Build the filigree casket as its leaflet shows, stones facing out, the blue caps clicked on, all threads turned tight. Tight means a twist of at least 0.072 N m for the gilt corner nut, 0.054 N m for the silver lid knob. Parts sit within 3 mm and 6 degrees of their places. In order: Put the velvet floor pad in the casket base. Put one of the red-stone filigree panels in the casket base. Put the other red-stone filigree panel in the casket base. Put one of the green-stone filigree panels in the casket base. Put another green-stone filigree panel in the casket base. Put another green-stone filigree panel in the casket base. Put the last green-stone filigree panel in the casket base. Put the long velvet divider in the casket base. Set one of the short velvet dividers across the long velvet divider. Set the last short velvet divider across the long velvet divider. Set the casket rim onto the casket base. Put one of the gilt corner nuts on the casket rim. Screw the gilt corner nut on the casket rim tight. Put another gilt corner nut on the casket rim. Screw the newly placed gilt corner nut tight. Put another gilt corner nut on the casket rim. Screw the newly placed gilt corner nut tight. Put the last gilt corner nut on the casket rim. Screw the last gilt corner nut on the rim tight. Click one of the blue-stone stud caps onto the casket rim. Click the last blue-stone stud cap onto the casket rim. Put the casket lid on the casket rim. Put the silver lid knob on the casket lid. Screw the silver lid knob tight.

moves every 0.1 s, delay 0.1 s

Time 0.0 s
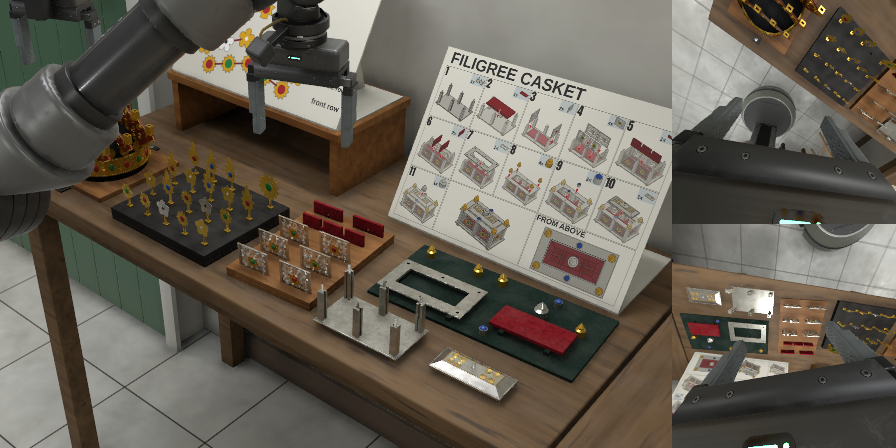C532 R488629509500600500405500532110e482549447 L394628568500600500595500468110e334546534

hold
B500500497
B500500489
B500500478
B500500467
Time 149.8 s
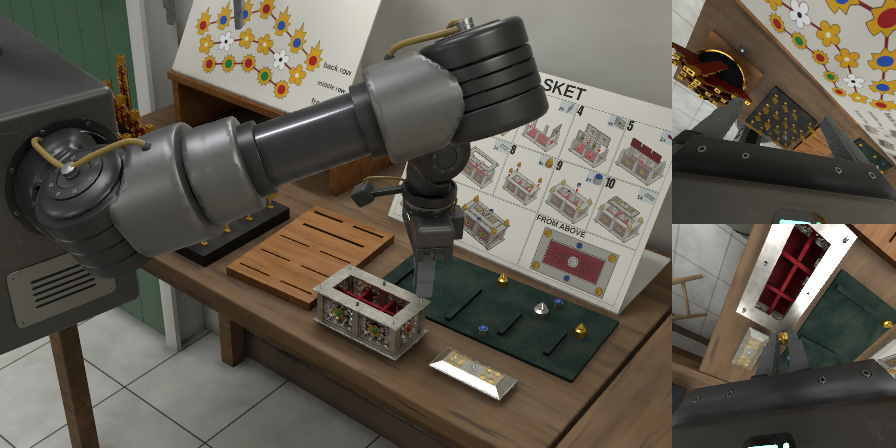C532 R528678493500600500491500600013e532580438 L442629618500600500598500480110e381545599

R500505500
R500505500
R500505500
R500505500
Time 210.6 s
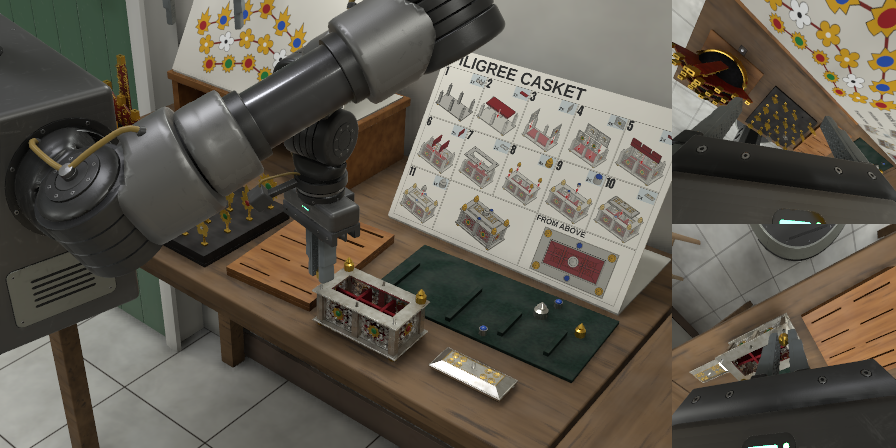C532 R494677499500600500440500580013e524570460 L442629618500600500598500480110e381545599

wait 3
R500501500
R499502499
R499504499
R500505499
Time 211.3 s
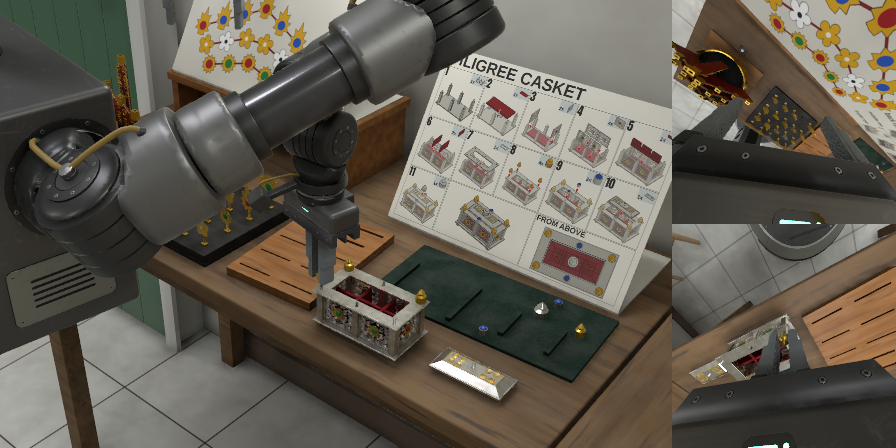C532 R494678499500600500440500580013e524571461 L442629618500600500598500480110e381545599

R500505499
R500505500
R500505500
R500505500
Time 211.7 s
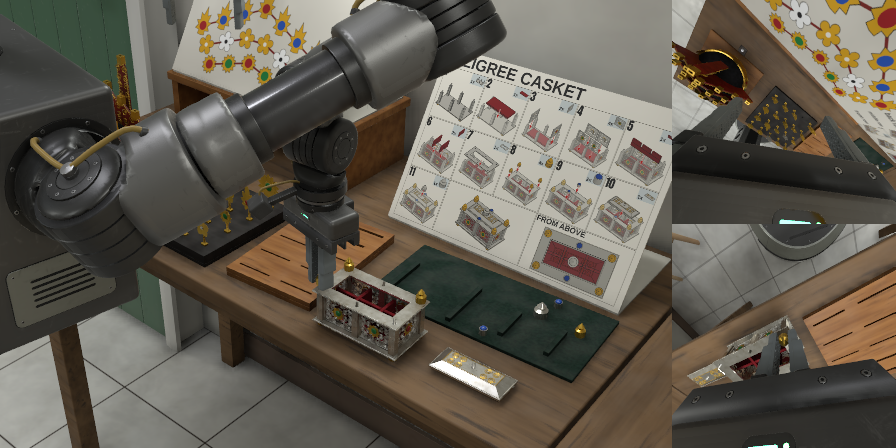C532 R494680499500600500440500580013e525573461 L442628618500600500598500480110e381545599

R500500500
hold
hold
hold
hold
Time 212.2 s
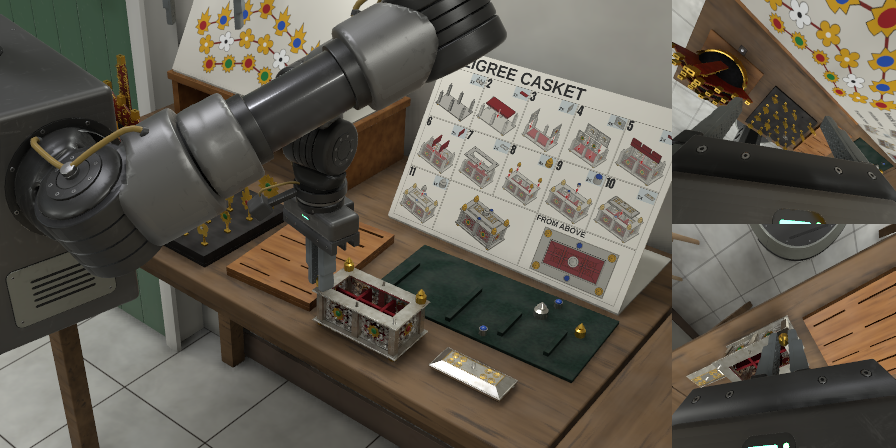C532 R494680499500600500440500580013e525573461 L442629618500600500598500480110e381545599

hold
hold
R500502500
R500504500
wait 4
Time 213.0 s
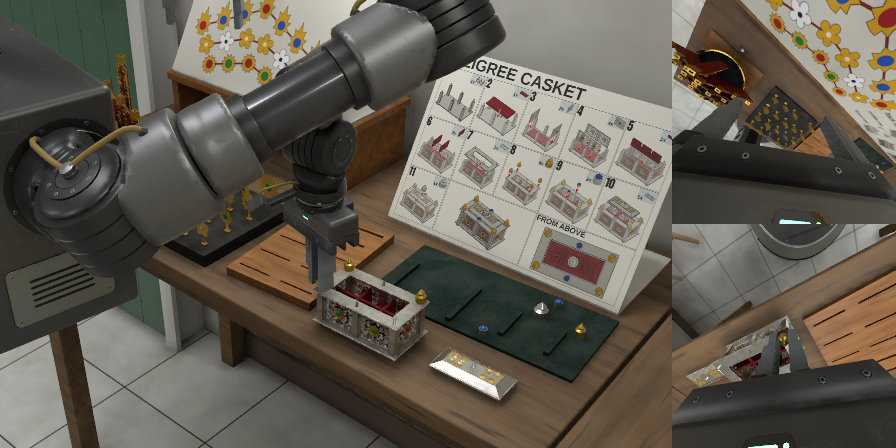C532 R494680499500600500440500580013e525573462 L442629618500600500598500480110e381545599

R500503500
R500502499
R500501499
hold
R499501500
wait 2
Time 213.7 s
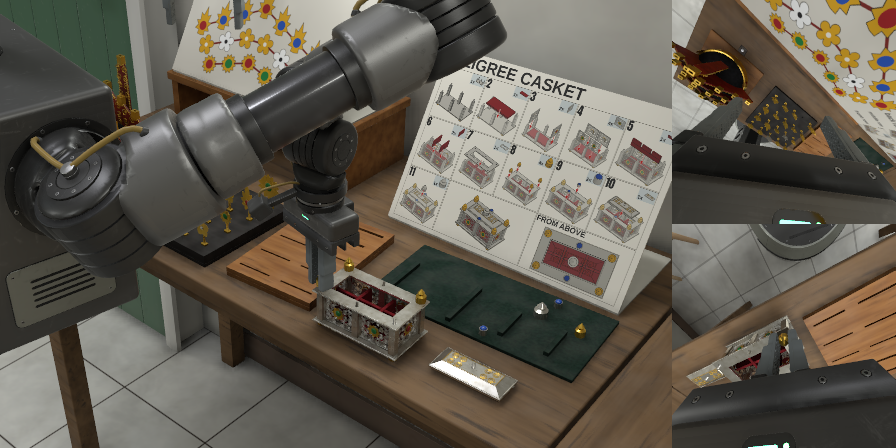C532 R494680499500600500440500580013e525573462 L442629618500600500598500480110e381545599

R501501501
hold
hold
R501500499
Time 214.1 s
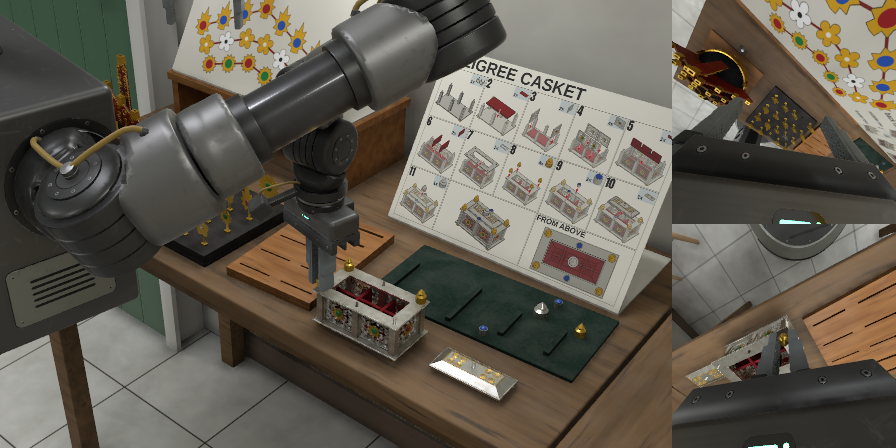C532 R494680499500600500440500580013e525573462 L442629618500600500598500480110e381545599

hold
R500501499
hold
R500502499
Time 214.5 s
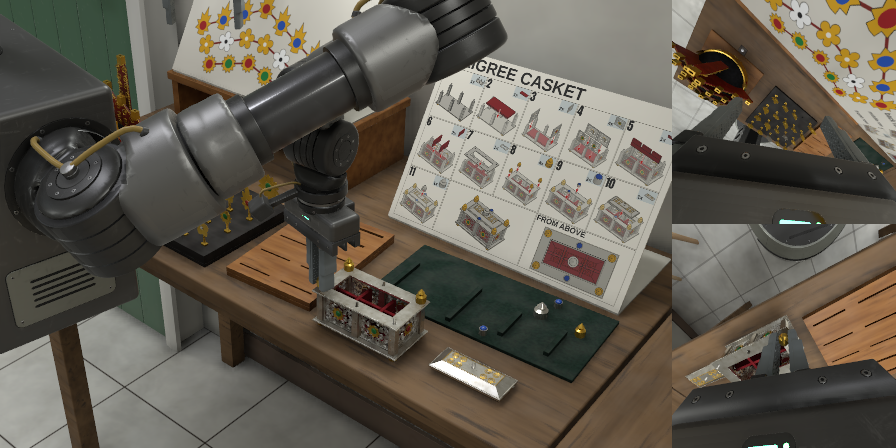C532 R494680499500600500440500580013e525573462 L442629618500600500598500480110e381545599

hold
R500502500
hold
R500502500
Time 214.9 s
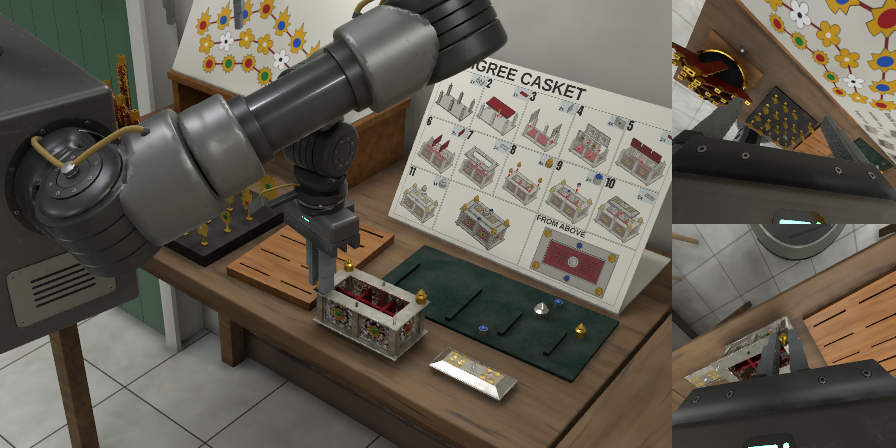C532 R494681499500600500440500580013e525574462 L442629618500600500598500480110e381545599

hold
R500501500501500500500
hold
R500502500
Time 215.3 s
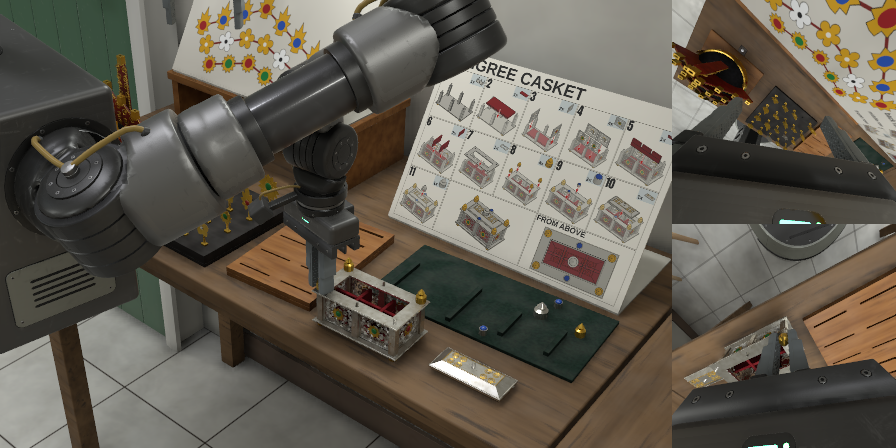C532 R494681499500600501440500580013e525574462 L442629618500600500598500480110e381545599

R500502500500500501500
hold
R500501500
hold
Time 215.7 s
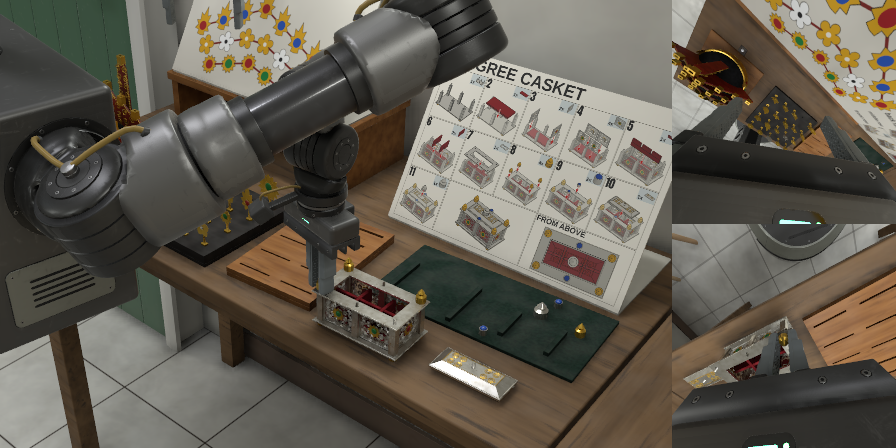C532 R494681499500600501440499580013e525574462 L442629618500600500598500480110e381545599

R501501500499500500500
hold
hold
R500500500
hold
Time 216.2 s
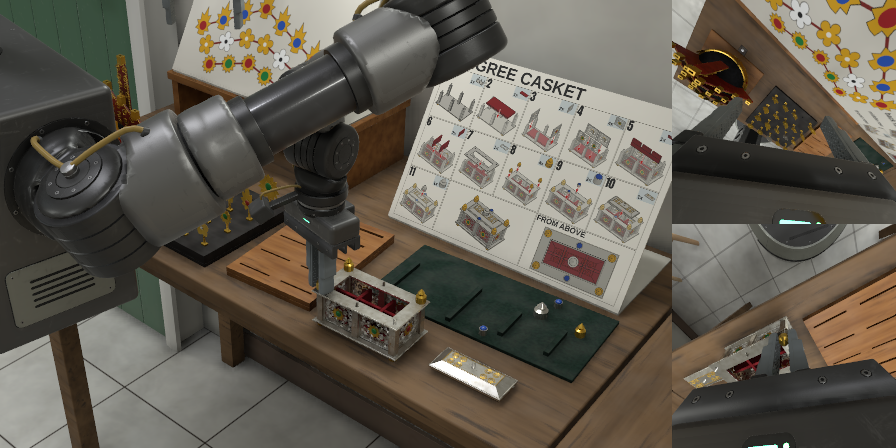C532 R494681499500600500440500580013e525574462 L442629618500600500598500480110e381545599

hold
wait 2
R500500500500525500500
R500500500500549500500
R500500500500559500500e500500500
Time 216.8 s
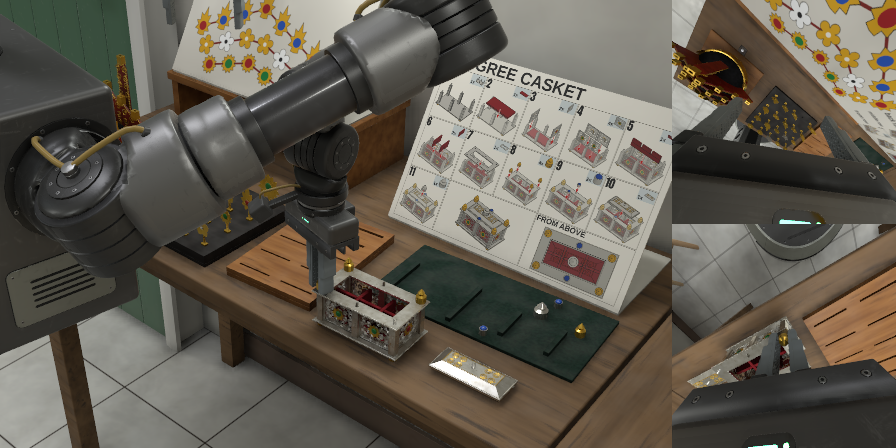C532 R494681499500600500462500592013e526575462 L442629618500600500598500480110e381545599

R500500500500560500500
R500500500500560500500e499499501
R500500500500559500500
R500500500500560500500
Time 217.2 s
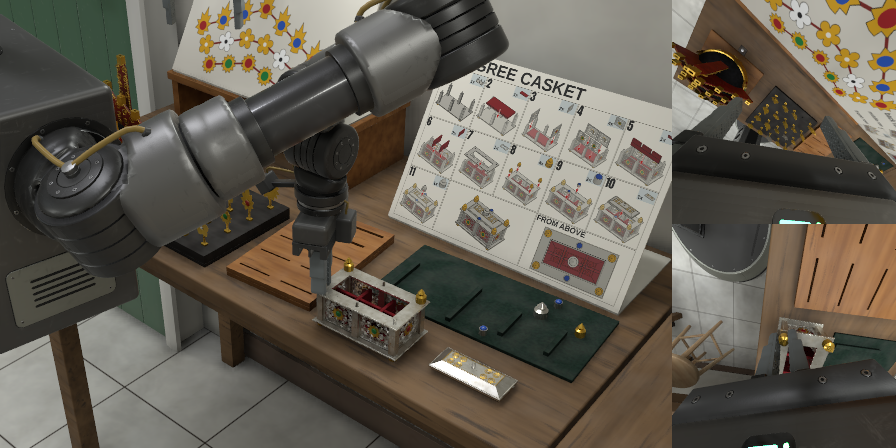C532 R494681500500600500547500588013e525575462 L442629618500600500598500480110e381545599

R500500500500560500500e500500500
R500500500500560500500
R500500500500559500500e499499501
R500500500500559500500
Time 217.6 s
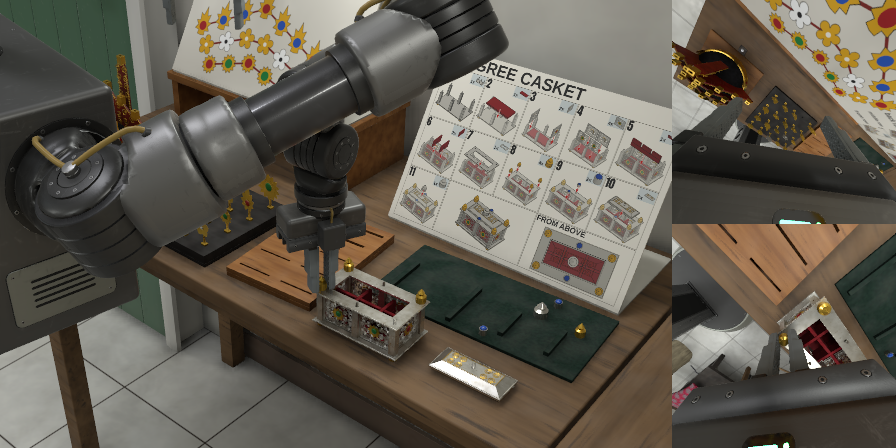C532 R494681500500600500598500520013e525575462 L442629618500600500598500480110e381545599

R500500500500560500500
R500500500500560500500e500500500
R500500500500560500500
R500500500500560501500e500500499
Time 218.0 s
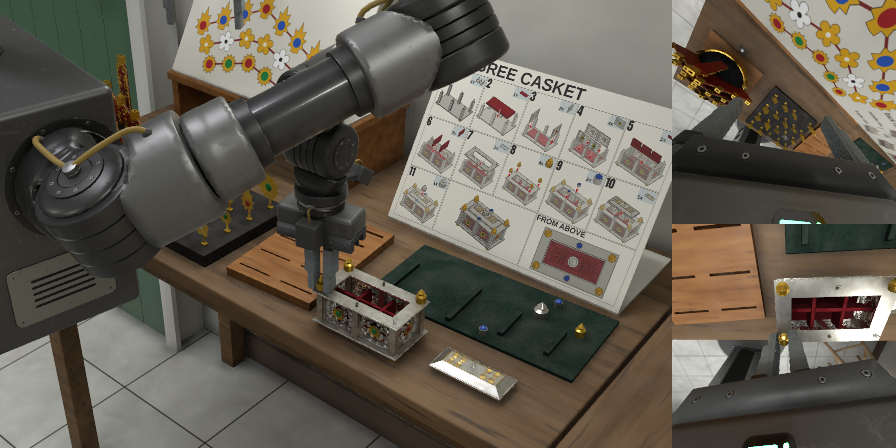C532 R494681500500600500570500429013e526575462 L442629618500600500598500480110e381545599

R500501500500560501500
R500501500500560500500
R500501500500560500500e500500501
R500501500500560500500
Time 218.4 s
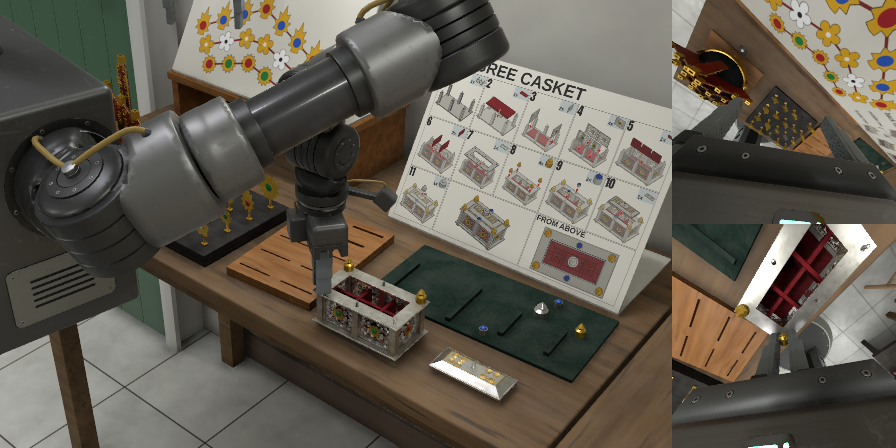C532 R494681499500600500500500400013e526575462 L442628618500600500598500480110e381545599

R500501500499560500500
R500501500500560500500e500500500
R500501500500561500500
R500501500500560500500
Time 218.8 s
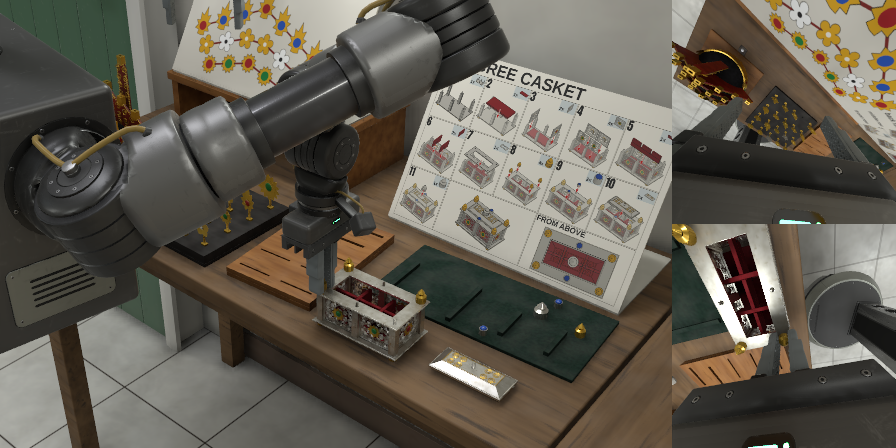C532 R494681499500600500422500438013e526575462 L442629618500600500598500480110e381545599

R500501500500559500500e500500500
R500501500500560500500
R500501500500557500510
R500501500500538500507
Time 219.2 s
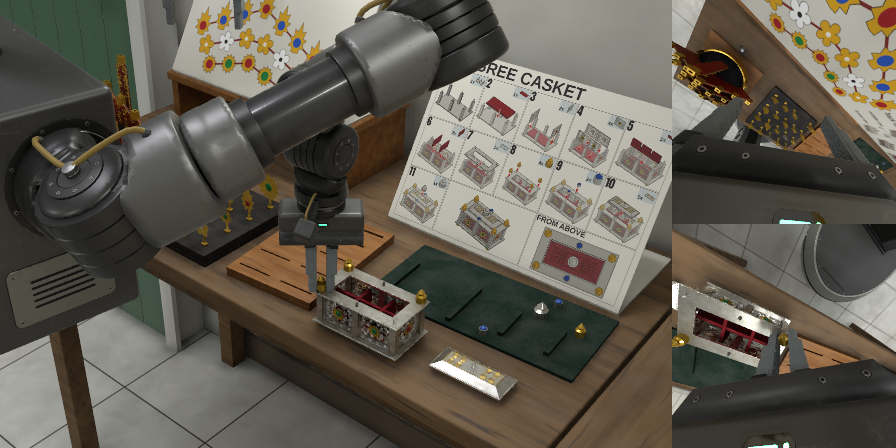C532 R494681499500600500402500520013e526576461 L442629618500600500598500480110e381545599

R500501500500513500500
R500501500500480500500e499498501
R500500500500454500500
R500499500500442500500
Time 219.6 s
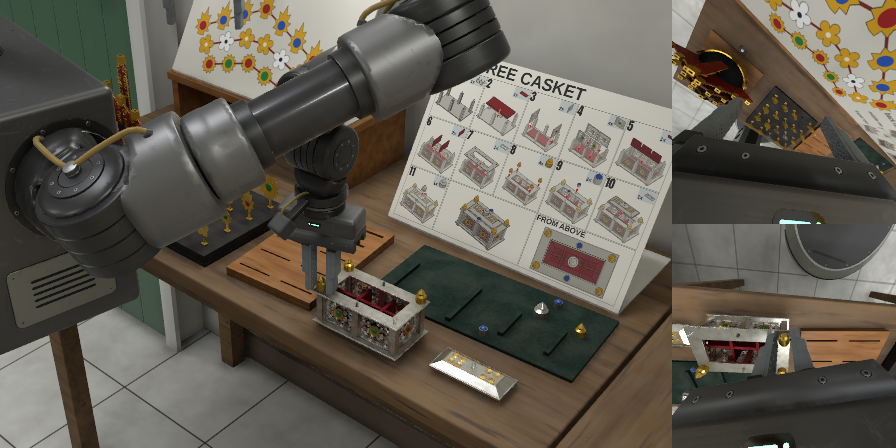C532 R494682499500600500402500521020e526576462 L442629618500600500598500480110e381545599

R500499500500440500500e500499500
R501500500500440500500
R500500500500440500500e499498501
R500500500500440500500
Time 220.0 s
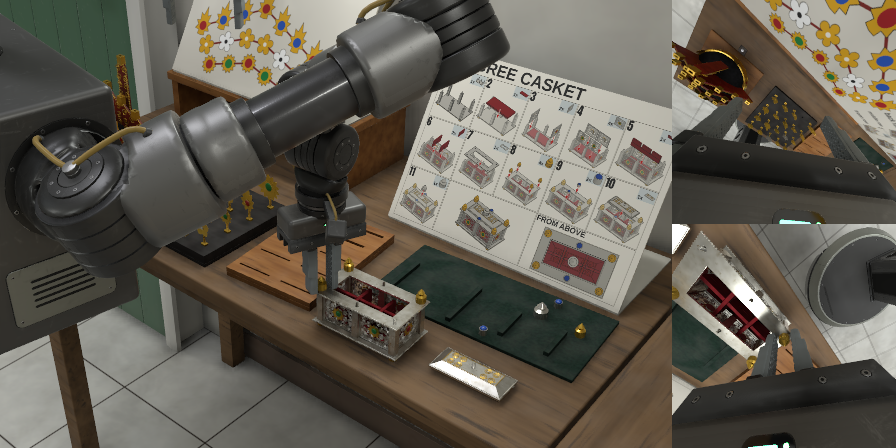C532 R494682500500600500429500429020e526575462 L442629618500600500598500480110e381545599

R500500500500440500500
R500500500500440500500e499499501
R500500500500440500500
R499500500500440500500
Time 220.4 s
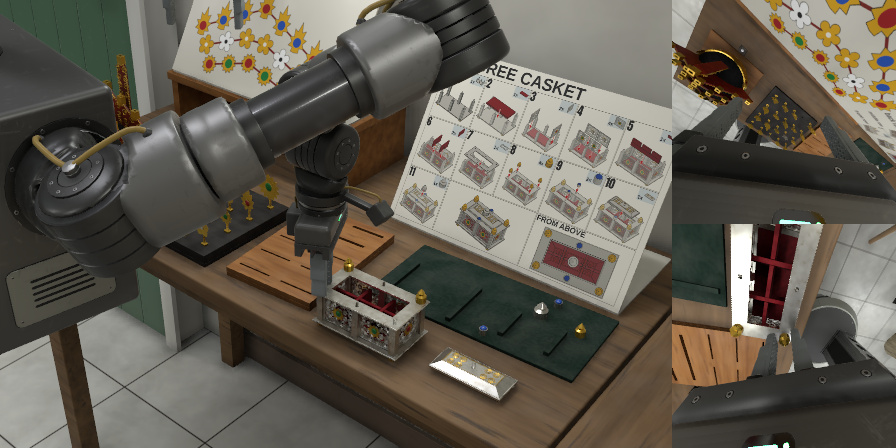C532 R494682500500600499511500401020e526575462 L442629618500600500598500480110e381545599

R499500500501441500500e500499500
R500500500501440500500
R500500500500440500500
R500500500500440500500e499499500
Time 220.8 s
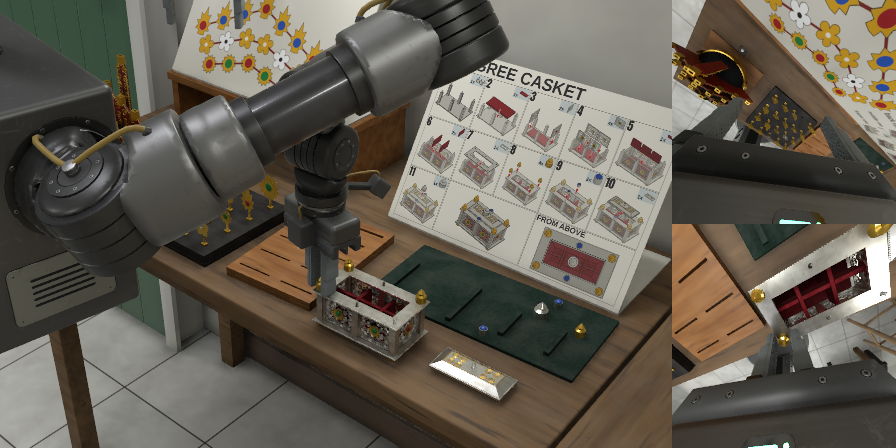C532 R494682500500600500584500446020e526576462 L442629618500600500598500480110e381545599

R500500500500440500500
R500499500500440500500
R500499500500440500500e500499500
R500500500500440500500
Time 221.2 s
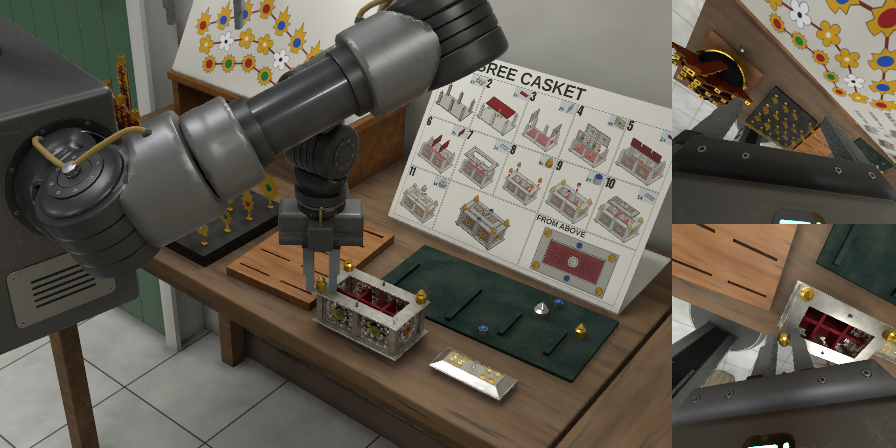C532 R494682500500600500595500531020e526575462 L442628618500600500598500480110e381545599

R500500500500440500500e499498501
R500500500500440501500
R500500500500441501500
R500500500501440500500e499499500
